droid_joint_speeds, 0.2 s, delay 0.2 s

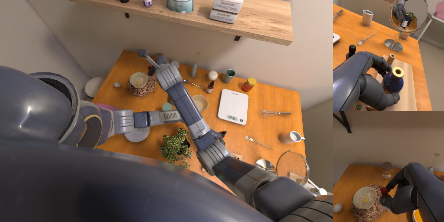R joints -46 33 -9 80 -11 -63 73, 459 253 284, 4 63 -78, 100 -6 0, 0, tips 15 36 124, 16 59 125, 7 44 67, -10 42 60, -21 41 54. L joints 11 22 -74 57 100 -47 -32, 267 -170 76, -69 -46 -56, -56 83 0, 37, tips 16 -18 124, 25 -70 125, 6 -71 125, -10 -43 56, -22 -42 50. Torso joints 695. Base. Head 22 66. Camera 87 23 783, 38 15 -91, 38 -93 0

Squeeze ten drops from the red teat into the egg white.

[0.00, 0.00, 0.00, 0.01, 0.00, 0.00, 0.00, 1.00, 0.000, 0.000, 0.000, 0.000, 0.000, 0.000, 0.000, 0.000, 0.000, 0.000, 0.000, 0.000, 0.000, 0.000, 0.000, -0.02, 0.10, 0.15, -0.15, 0.09, -0.09, -0.08, 0.77, 0.000, 0.000, 0.000, 0.000, 0.000, 0.000, 0.000, 0.000, 0.000, 0.000, 0.000, 0.000, 0.000, 0.000, 0.000, 0.000, -0.074, -0.010, -0.09, 0.00, 0.00]
